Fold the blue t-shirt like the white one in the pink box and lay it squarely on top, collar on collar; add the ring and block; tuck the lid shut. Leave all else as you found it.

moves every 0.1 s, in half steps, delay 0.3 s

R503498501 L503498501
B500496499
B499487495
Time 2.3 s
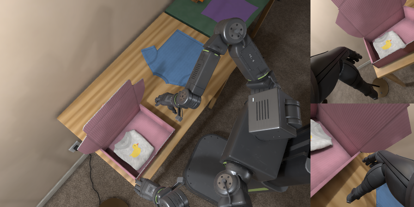C567 R502746344500600500411500545080t513490603i518589604m503590605r489590602l476588586e562669391 L488732257500600500589500455080t513510603i518411604m503410605r489410602l476412586e555686186

B497475489
B495462484
B494452480
B493444477
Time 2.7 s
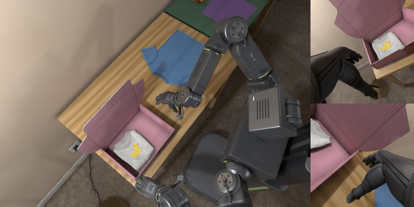C567 R507746352501600500412500547080t513490603i518589604m503590605r489590602l476588586e567669397 L491732265500600500588500453080t513510603i518411604m503410605r489410602l476412586e556686192

B492439475
B492437474
B492438474
B492442475
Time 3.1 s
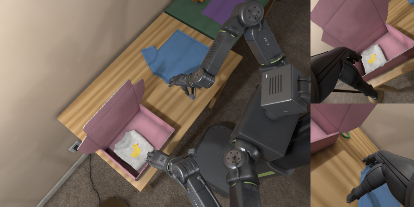C567 R523746376500600500415500552080t513490603i518589604m503590605r489590602l476588586e587669418 L502732290500600500585500448080t513510603i518411604m503410605r489410602l476412586e563686214

B493448478
B495456482
B497467486
B498479491
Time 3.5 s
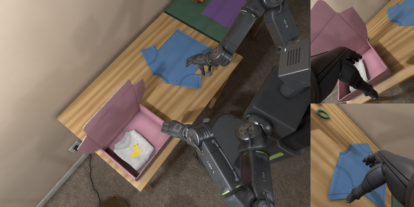C567 R545746403500600500419500559080t513490603i518589604m503590605r489590602l476588586e611669439 L517732318500600500581500441080t513510603i518411604m503410605r489410602l476412586e571687238

hold
hold
hold
hold
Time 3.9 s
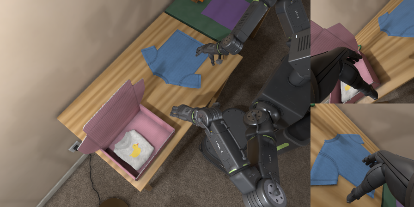C567 R553746413500600500421500561080t513490603i518589604m503590605r489590602l476588586e621669447 L523732329500600500579500439080t513510603i518411604m503410605r489410602l476412586e575686247

hold
hold
hold
hold
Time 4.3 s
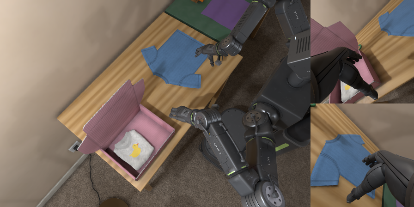C567 R553746412500600500421500561080t513490603i518589604m503590605r489590602l476588586e620669447 L522732328500600500579500439080t513510603i518411604m503410605r489410602l476412586e575686247

R507500510500496500500t500501501i500499501m500498500r500498500l500499501 L494500514r500502500l500501501
R514500520500494500500t500507502i500496501r500496500l500498501 L484500530500502500500t500492502i500504501m500502500r500504500l500502501
R517500530500490500500t500501501i500498501m500498500r500498500l500499501 L476502546500504500500t500498501i500502501r500502500l500501501
R519500533500488500500t500509502i500498500r500497500l500498501 L472504552500506500500t500492502i500505501m500505500r500503500l500503501
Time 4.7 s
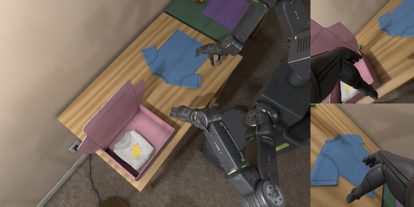C567 R553746412500600500420500560080t513490603i518589604m503589605r489589602l476588586e621669447 L522732329500600500579500439080t513510603i518411604m503410605r489410602l476412586e574686247

R520502535500486500500t500519502i500494501m500496500l500498501 L472506556t500482502i500510502m500508500
R521504538500486500500t500503500i500499499m500495500r500496500 L476508559501504502500t500498500i500504500m500504500r500504500
R522506540500484500500l500499500 L484510562501506502500t500498500i500501500l499500500
R524508544500484500500t500493498i500505498m500496500r500496500l500499501 L488510562501506502500t500491500i500505500m500503500r500504500l499500500
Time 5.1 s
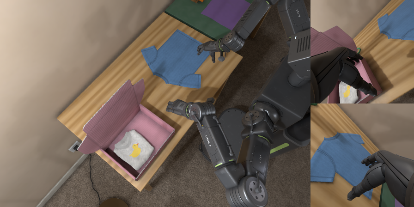C567 R556746419500600500416500554064t513505607i517578607m503585605r490585602l477583588e627671453 L516733339501600500577499437065t513496606i518420606m503417605r490415602l477418589e560690252

R524510544500482500500i500504498 L498512564501506502500t500503500i500499500m500501500
R525512546500482500500t500502500i500504498m500496500r500497500l500499501e549520531 L509516567501506502500t500492500i500505500m500504500r500504500l500501500
R523514547500482500500t500502500i500504498r500498500e550520529 L521522574501508502500t500508498i500498499m500502500r500502500
R521516547501480502500t500508501i500504499r500498500e550526529 L527526581502508499500t500504498i500501499m500504500r500503500l500501500
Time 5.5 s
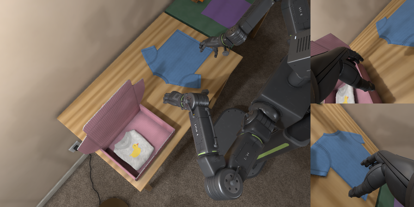C567 R559747426500600500411500546069t513498605i517579607m503581605r490581602l477581589e635674460 L514735349500600499576500435060t513494606i518422606m503419605r490419602l477420590e547692259

R518518545501480502500t500501500i500506498m500498500r500498500l500499501e549542536 L533530584502508499500t500504498i500500499
R518520545500480500500t500503499i501500498m500496500r500496500l499498501e547552537 L537534587502508499500t500493500i500504500m500503500r500504500l499500500
R517520543500480500500t500501499i501495498e546550533 L543538586502510499500t501477499i500513500m500508499
R516522541500480500500t500503500i500494499m500496500r500496500l500497501e546548529 L546542584502510499500t500497500i500504500m500504500r500504500l499500500
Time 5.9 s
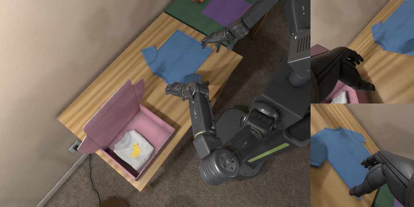C567 R563750434500600500406500534063t513503605i517580607m503578605r490578602l477578590e645679465 L517739363500600499573500431063t513499605i518423605m503423605r490422602l478424591e542678273

R514522538500480500500t500506500i500502500e539542521 L549542576502510499500t500495499i500504500m500504500e462490599
R512522537500480500500t501519499i500496501m500494500r500496500l500497500e534542519 L547544568500508500500t500507500i500498500r500503500l500502500e454518588
R508524534500482500500t500502500i500497500m500497500l500498500e528536515 L547546559502508499500t500504500m500501500e449540572
R507528532500486500500t500498500i500495499m500497500r500496500l500497500e522538513 L546546551503508501500t500503500i500501500m500502500r500504500l501504500e456540569
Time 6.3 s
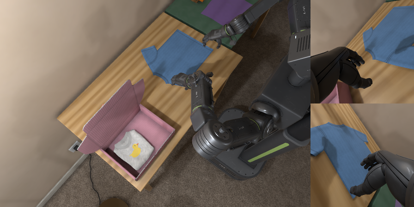C567 R566755442500600500402500522056t513506605i518577606m503574605r490574602l477575592e653688470 L525747378500600499569500427046t513488605i518430605m503428605r490426602l477427592e536671293

R506532530500488500500i500499499 L546548542503508501500i500501500r500503500l499499499
R506534526500488500500t499500500i500497500m500497500r500497500l500497500 L546548535500506500500t500497500i500502500m500502500l499496498
R505534524500488500500t500501500i500495500 L546550529500506500500t500495500i500502500r500502500l499498498
R504534521500488500500t500509499i500495500r500497500l500497500 L544548525500506500500t501485498i500508499m500504499r500504500l499501498
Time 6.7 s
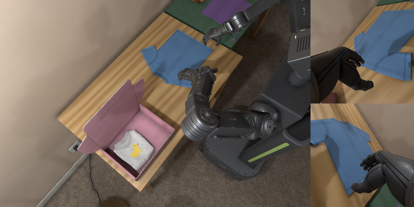C567 R567760448500600500401500512048t513510605i518572605m504570605r490570602l477571592e657695473 L533755388500600500565500424047t513491604i518431605m504431605r490430602l478433594e528677306

R501532520500490500500t500501500i500499500m500498500 L541546520502506499500t500499500i500501500m500501500l499499499
R499530516500492500500t500503500i500495500m500496500r500496500l500496500 L539544516502506499500t500489498i500507499m500505500r500504500l499502499e482538545
R500528513501492502500t500508499i500494499 L537540511t499503501i500501501m500501501r500502500l500502500e477550534
R501524511501494502500t500501500i500498500m500498500 L531534509500504500500t500497500i500502500r500502500l500503500e478554527
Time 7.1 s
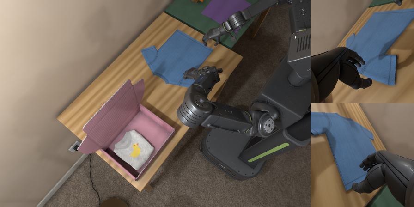C567 R567766452500600500400500504040t513515604i518568605m504567605r490567602l477568592e658698474 L541764394500600499563500422034t513481604i518436605m504433605r490434602l477432592e526680318

R501516506t500504500i500497500m500498500 L520522504t500505501i500499500m500501500e483542515
R501506502500498500500t500497501i500500501m500499500 Lm500502500e491522504
L504502498
Rt500497500
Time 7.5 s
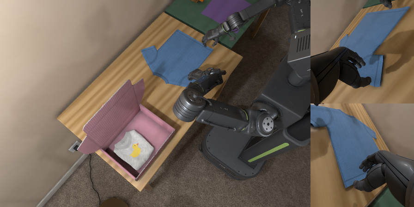C567 R567771455500600500400500501033t513518604i518564605m504564605r490564602l477565592e658701474 L546771396500600499561500420032t513481604i518438605m504435605r490436602l477434592e522688323

hold
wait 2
L501498497
R501498497
hold
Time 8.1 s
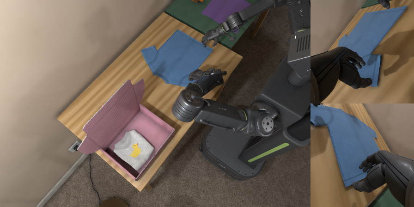C567 R567771455500600500400500500035t512515604i518563606m504563605r490564602l477565592e658701474 L547771395500600500560500420034t513484605i518437605m504437605r490436602l477434592e522689323

hold
R501498497 L499482498
L499466498
L500446500
L500436500
L498430501
L498430501
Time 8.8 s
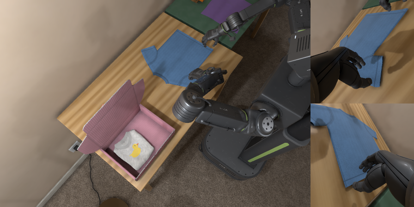C567 R567771455500600500400500500035t512515604i518563606m504563605r490564602l477565592e658701474 L546764396500600500560500420034t513484605i518437605m504437605r490436602l477434592e523685321

L498436501
L498448501
L498468501
L500484500
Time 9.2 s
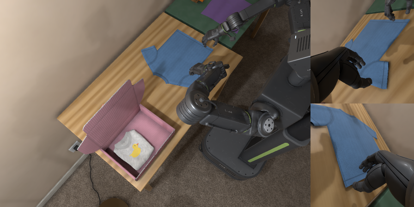C567 R567771455500600500400500500035t512515604i518563606m504563605r490564602l477565592e658701474 L546752396500600500560500420034t513484605i518437605m504437605r490436602l477434592e527678316

hold
hold
hold
L501500497
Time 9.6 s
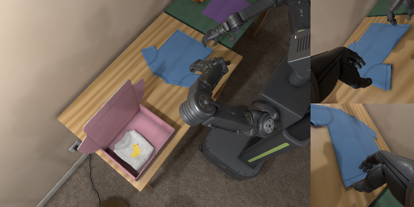C567 R567771455500600500400500500035t512515604i518563606m504563605r490564602l477565592e658701474 L546749396500600500560500420034t513484605i518437605m504437605r490436602l477434592e528675315

L495498494
L486492489501498502500
L473486482502496504500e505494473
L463480476504494507500e513486462
L453474468504492509500e518480451
L444466459504490509500e523480439
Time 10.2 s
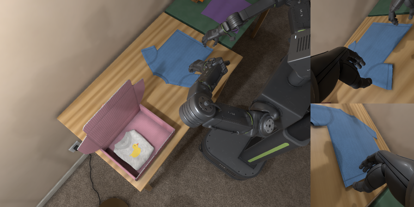C567 R567771455500600500400500500035t512515604i518563606m504563605r490564602l477565592e658701474 L542748394499600500562501421034t513484605i518437605m504437605r490436602l477434592e529675312

L439460450506488508500e529480428
L436456443508488507500e534484416
L436452438513488507500e538492410
L439450432514486506500e543500403
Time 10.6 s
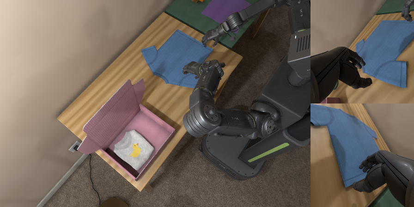C567 R567771455500600500400500500035t512515604i518563606m504563605r490564602l477565592e658701474 L533743388494600503566506425034t513484605i518437605m504437605r490436602l477434592e533672301

L445450429518488504500e545512397
L454452431523490502500e547526396
L463454436527494500500e545542397
L474458444532498497500e540558402
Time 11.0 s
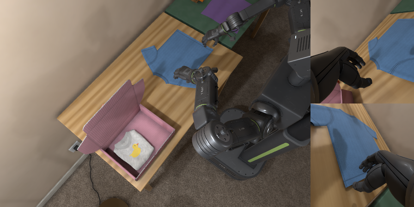C567 R567771455500600500400500500035t512515604i518563606m504563605r490564602l477565592e658701474 L522734377490599511571515431034t513484605i518437605m504437605r490436602l477434592e540672283

L484462454537502497500e533574410
L492470466539504494500e522590424
L495488476538500488500e508606440
L496510487535494476500e491620460
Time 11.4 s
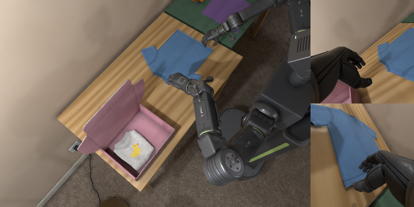C567 R567771455500600500400500500035t512515604i518563606m504563605r490564602l477565592e658701474 L516726366492594534572529437034t513484605i518437605m504437605r490436602l477434592e547682264

L500532504532492466500e476622483
L514544529525494461500e455622509
L532548555519502462500e442616536
L552544577512512465500e428608563
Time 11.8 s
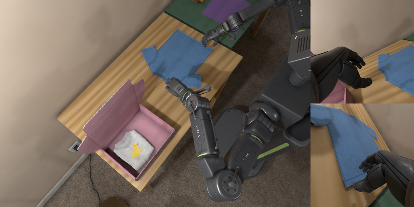C567 R567771454500600500400500500035t512515604i518563606m504563605r490564602l477565592e658701474 L515727365502585552578531445034t513484605i518437605m504437605r490436602l477434592e547702256

L568540591505520470500e427574577
L583534599497526477500e423542597
L594530599488528486500e424512607
L597530588482530496500e431492613
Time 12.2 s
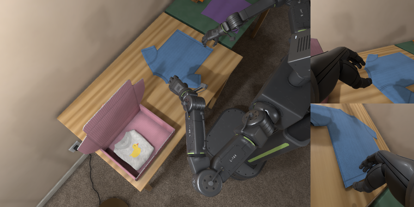C567 R567771455500600500400500500035t512515604i518563606m504563605r490564602l477565592e658701474 L523735378524577559580518444034t513484605i518437605m504437605r490436602l477434592e536721264

L595530573478528504500e441470610
Re500502500 L585534558472526512500e452448609
L572536542469522518500e464430603
L555540529467518523500e477420597
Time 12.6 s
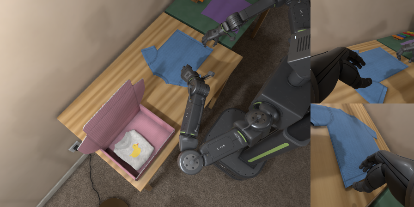C567 R567771455500600500400500500035t512515604i518563606m504563605r490564602l477565592e658701474 L543742395538582543568507427034t513484605i518437605m504437605r490436602l477434592e523721284

L537540515469512527500e489416586
L520536504470508530500e499416574
L504532496471504532500e506416562
L493526490475502530500e515418553
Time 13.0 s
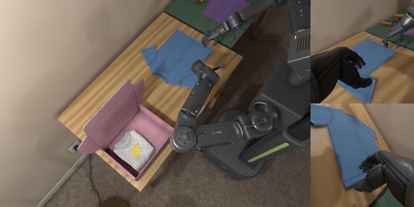C567 R567771455500600500400500500035t512515604i518563606m504563605r490564602l477565592e658700474 L551749400531592525560501420034t513484605i518437605m504437605r490436602l477434592e518708302

L485520487477500529500e517428543
L481514485481498525500e519438533
L479510486484496521500e516450528
L483506488488498517500e514462520
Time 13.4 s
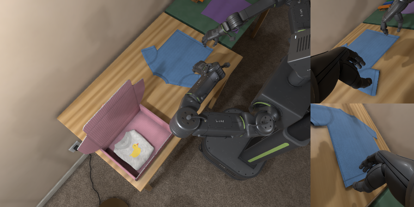C567 R567771455500600500400500500035t512515604i518563606m504563605r490564602l477565592e658701474 L550754398513599509559500419034t513484605i518437605m504437605r490436602l477434592e520694312

L487502491493498513500e511474513
hold
hold
L501500497
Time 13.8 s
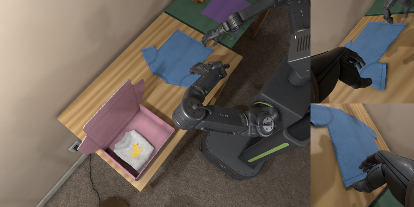C567 R567771455500600500400500500035t512515604i518563606m504563605r490564602l477565592e658701474 L546756396501600501560500420034t513484605i518437605m504437605r490436602l477434592e523686315

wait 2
R501500497 L501506497
R500504496 L502514499
R498506492 L502522499
R496506493 L500526500
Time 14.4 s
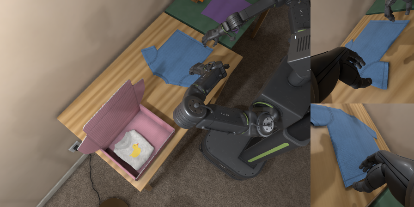C567 R567771455500600500400500500035t512515604i518563606m504563605r490564602l477565592e658701474 L546756396500600500560500420034t513484605i518437605m504437605r490436602l477434592e523686316

R496508493 L500530500
R498510492 L500532500
R499510494 L502534499498500501500
R499510494 L502536499
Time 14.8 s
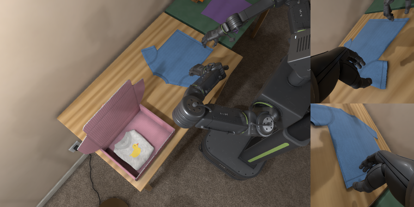C567 R566772454500600500400500500035t512515604i518563606m504563605r490564602l477565592e657701474 L546761396500600500560500420034t513484605i518437605m504437605r490436602l477434592e522688317

R500510496 L502538499e494520519
R501512497e496514502 L500538500e493524517
R501512497e499520503 L500538500e494522514
R502512499e499522503 L502536499
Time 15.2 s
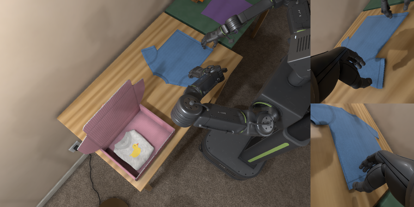C567 R566774453500600500400500500035t512515604i518563606m504563605r490564602l477565592e656702475 L546767396500600499560500420034t513484605i518437605m504437605r490436602l477434592e521692320

R502512499 L502532499
R502508499 L502528499
R502508499 L502526499
R499506498 L501522497
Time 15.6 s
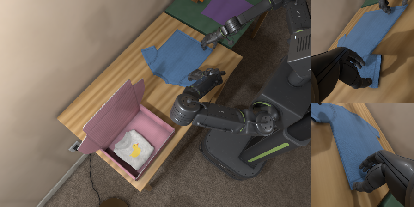C567 R566776453500600500400500500035t512515604i518563606m504563605r490564602l477565592e656705475 L546774396500600499560500420034t513484605i518437605m504437605r490436602l477434592e520696323

R499504498
Ri500500499 L500504500
R502502499m500501500
hold
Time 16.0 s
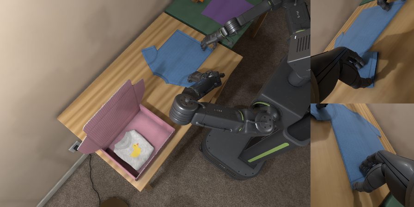C567 R566778453500600500400500500035t512515604i518563606m504563605r490564602l477565592e655706475 L546778396500600499560500420034t513484605i518437605m504437605r490436602l477434592e519699324

hold
R502504499 L501506497i500499501
R500506500t500502500i500498500m500499500r500498500l500498500 L499508498t500498500i500501500m500501500r500502500l500502500
R499506498t501507499i500497500r500495500l500495500 Lt500489498i500504499m500502499r500506500l500506500
R497506499t502522495i500490499m500495499 L498508501t502478495i500510498m500506499l500506500
R496506500t504535487i499482496m500491498r500496500 L497508504t503466487i499517496m500509498
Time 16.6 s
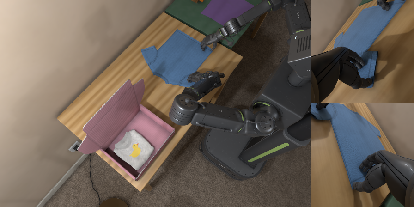C567 R566778453500600500400500500035t512516604i518563605m504563605r490563602l477565592e655706475 L546778397500600500560500420034t513484605i518438605m504437605r490437602l477435592e519700324

Rt504535483i499479494m500488497r500496500l500497500 Lt504466483i499520494m500511497r500503500l500504500
R496504497t503521489i500484495m500490498r500495500l500495500 L500504500t503480489m500509498r500505500l500505500
Rt502512494i500487496r500494500l500494500 L500504500t502489495i500512497r500505500l500505500
R496502497t501510496i500488497r500495500l500494500 L497504504t501492497i500511497m500504500r500505500l500505500
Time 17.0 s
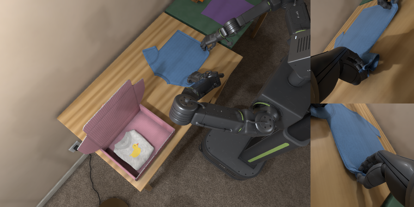C567 R565779453500600500400500500000t515541598i517553603m504555603r490558602l477560592e655706475 L545779397500600500560500420000t514459597i517448603m504446603r490443602l477441592e519700324

R496504497t500508497i499489497m500494499r500496500l500495500 Lt501493497i500510497r500504500l500504500
R495504498t500507498i499490497r500496500l500496500 L497506504t501494498i500510497m500503500r500504500l500503500
R495504498t500509497i500490497m500494499 L497506504t501492497i500511497l500502500
R495504498t501511496i500490497r500497500l500498500 L496506504t502488495i500513496m500504499l500502500
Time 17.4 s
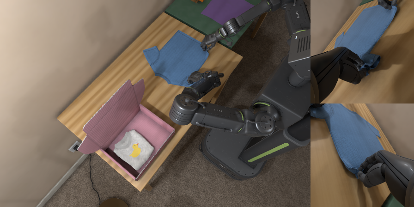C567 R565778453499600500400499500000t515539599i517551604m503552604r490551602l477552592e654706475 L545779398500600500560500420000t514459598i517449604m503450603r490449602l476448592e519700325

R496504500t501515493i500488496m500494498r500497500l500498500 Lt502483491i500516494m500506498r500501500
R496504500t502519489i499486494m501493497l500498500 L496506502t503478487i500519492m500507497r500501500l500502500
R496504500t502522487i499484494m501492497r500498500l500498500 L496506502t503477486m501507497r500502500
R495504498t503526483i499482492m501490496 L495506503t503477485i500521491m501507497
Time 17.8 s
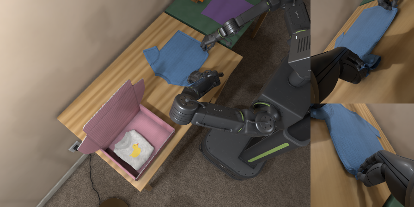C567 R564778453500600500400500500000t515539601i518549604m503549604r490548602l476550592e653706475 L545778399500600500560500420000t514459599i517449604m503452603r490452602l476450592e519700325

R495504498t504527482i500481491 Lt504477485r500502500l501501500
Rt503526483i499481491m500490496r500498500l501498500 L496506502m500508497l500501500
Rt503524485i499482492 Li501522491l500502500
Rt503521488i501484494m500492497 Lt504476484i501523490r500501500
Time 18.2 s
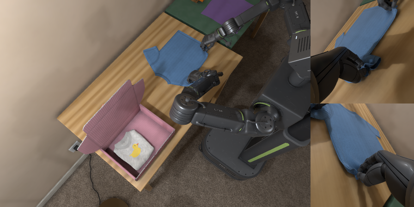C567 R563778453500600500400500500000t515539601i517549604m504549604r490546602l476548592e652706475 L544778399500600500560500420000t514458599i516448605m504453603r490454602l477452592e519700325

Rt503526483i499480491m500490495l500499500 Lm501508496r500501500
Rt503528481i497480490m500489495r500499500 Li500523490r500502500l500501500
Rl500499500
Rt503528481i498480490m501489495r500499500 Lm501508496
Rl500499500 L502508499t503475483i498524489
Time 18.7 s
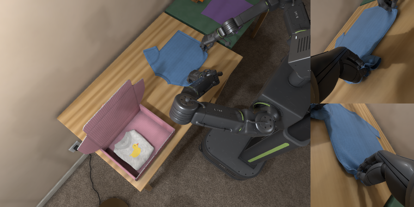C567 R563778453500600500400500500000t515540601i518548605m503548605r490544603l477545592e652706475 L544778399499600500560500420000t515458600i518448605m503454603r490456602l476454592e519700325

R500506500i498479490r500499500
Ll500501500
Rm500489495
Rt503528480
Rr500499500l500499500
Rt504529480m501489494
hold
Ri498478489
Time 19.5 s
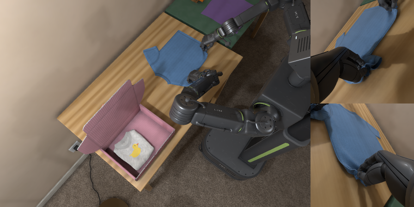C567 R563778453500600500400500500000t515540601i518548605m502547605r490543603l477544592e652706475 L544778399499600500560501420000t516458600i519449605m504454604r490456602l476455592e519700325

hold
Ri498478489
Rm503489495
hold
R502506499
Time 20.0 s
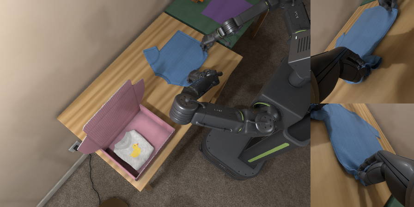C567 R563778453499600500400499500000t515541601i518548605m502546605r490542603l477543592e652706475 L544778399499600500560501420000t516458600i519449605m504454604r490456602l476455592e519700325

Rr500499500l500499500
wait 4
R500498500500502500500i498478489 L500496500
R500492500500504500500 L497484504499498498500e505480502
R498488501500506500500 L496474504e506476499
R500486500500506500500t504529480 L494466505500496500500m500508496
R500486500502510499500i499477488 L491466504
